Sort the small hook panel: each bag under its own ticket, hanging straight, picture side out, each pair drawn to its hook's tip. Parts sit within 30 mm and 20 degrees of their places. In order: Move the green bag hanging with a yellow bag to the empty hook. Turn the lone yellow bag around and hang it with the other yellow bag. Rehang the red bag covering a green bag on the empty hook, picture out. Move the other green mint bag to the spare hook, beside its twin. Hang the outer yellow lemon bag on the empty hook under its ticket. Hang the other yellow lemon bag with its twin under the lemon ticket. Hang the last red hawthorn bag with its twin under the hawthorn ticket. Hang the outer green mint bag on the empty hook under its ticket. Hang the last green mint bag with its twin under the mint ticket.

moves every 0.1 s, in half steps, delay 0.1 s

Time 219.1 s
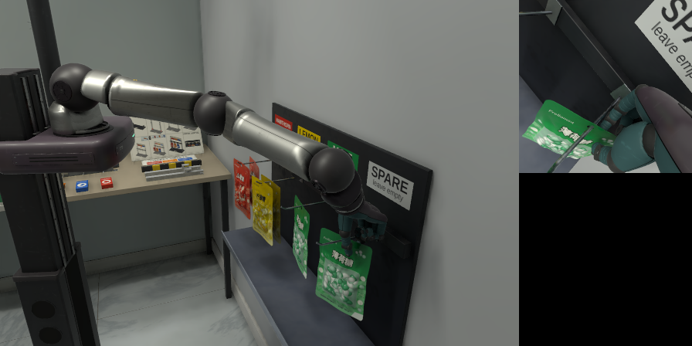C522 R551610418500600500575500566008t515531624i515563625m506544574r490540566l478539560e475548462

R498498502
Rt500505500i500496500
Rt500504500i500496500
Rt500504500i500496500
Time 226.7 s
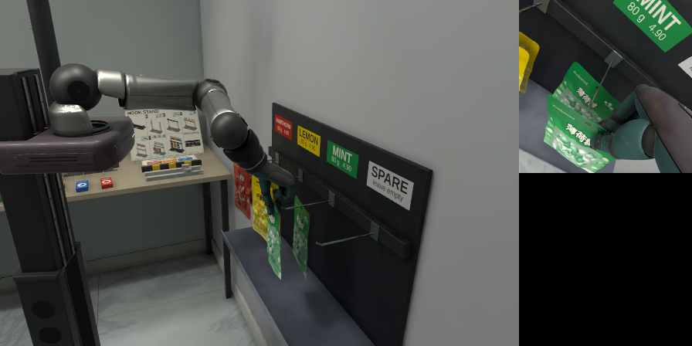C522 R511603449500600500593500536000t519538627i517553626m506544570r490541562l479539557e465548520

R522512510
R518514504e498512500
R516514500
R516514502
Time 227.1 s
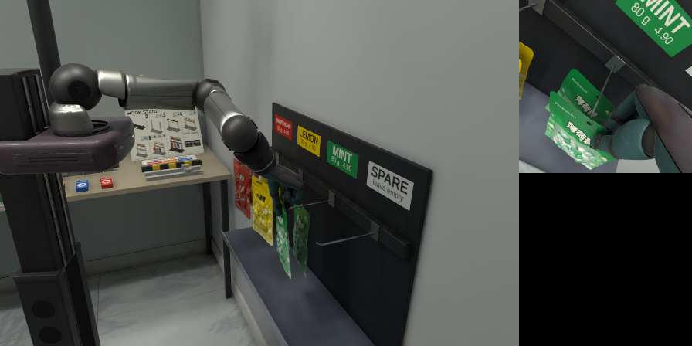C522 R516605451500600500593500536000t519538627i517553626m506544570r490541562l479539557e464548521

R516514504
R516514506
R516512508
R518508508
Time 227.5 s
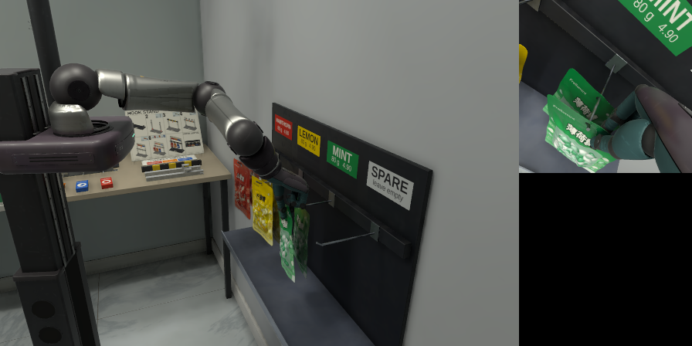C522 R519608452500600500593500536000t519538627i517553626m506544570r490541562l479539557e464550520

R512504506
R508502502
hold
hold
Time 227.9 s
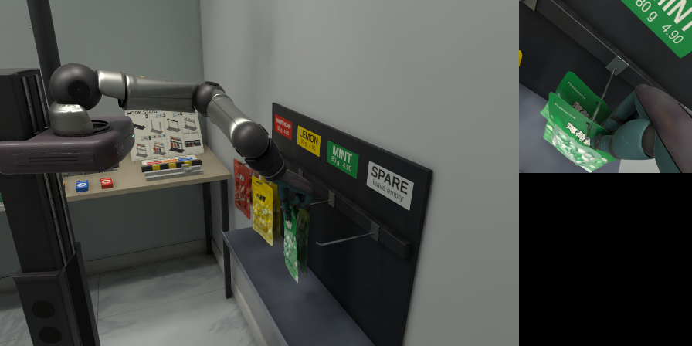C522 R521609453500600500593500536000t519538627i517553626m506544570r490541562l479539557e464550520

hold
hold
hold
hold
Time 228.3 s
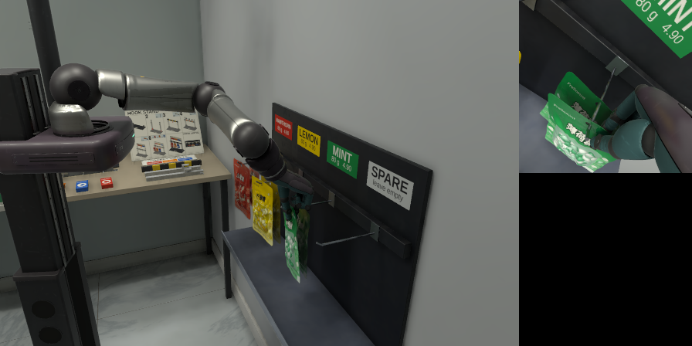C522 R522610453500600500593500536000t519538627i517553626m506544570r490541562l479539557e464550520

hold
hold
hold
hold
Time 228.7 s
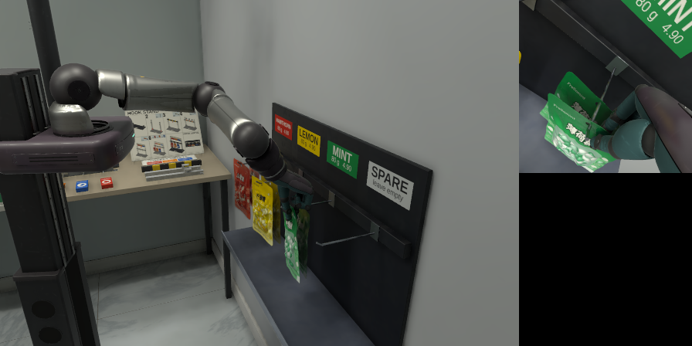C522 R522610453500600500593500536000t519538627i517553626m506544570r490541562l479539557e464550520

hold
R494504498500496500500
R492508498500492498500
R490512498500490498500
